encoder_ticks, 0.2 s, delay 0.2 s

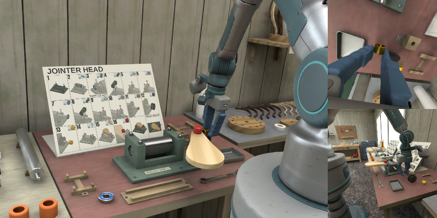R joints 22 50 96 6 28 65, 597 -220 873, 11 0 -99, 99 -4 11, 22. Torso joints 257. Base. Camera -233 518 1283, 80 -52 -30, -53 -85 8
2302,2622,3137,2111,2368,2788,22,257,0,0,2048

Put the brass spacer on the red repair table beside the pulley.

2375,2691,2990,2108,2446,2723,10,257,0,0,2048
